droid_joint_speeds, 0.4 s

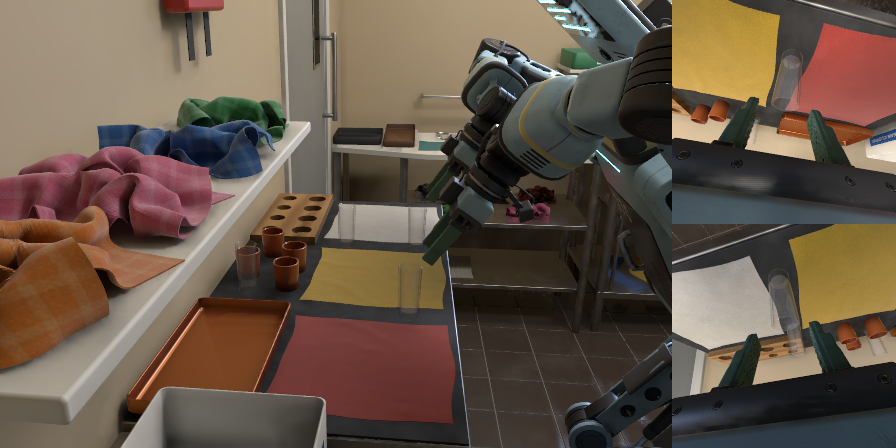R joints 144 30 -103 129 -108 82 -79, 473 -93 128, 58 0 -81, 0 100 0, 56. L joints -11 135 46 136 73 -59 91, 475 211 123, 57 0 -82, 0 100 -1, 56. Torso joints 388. Base. Camera 485 1137 498, 15 -93 -34, -99 -15 -1

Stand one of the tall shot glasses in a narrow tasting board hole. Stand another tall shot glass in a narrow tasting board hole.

[-0.11, -0.02, -0.08, -0.08, -0.16, -0.06, -0.01, 0.49, -0.15, 0.04, -0.05, -0.09, -0.17, 0.07, 0.05, 0.49, 0.000, 0.000, 0.000, 0.000]
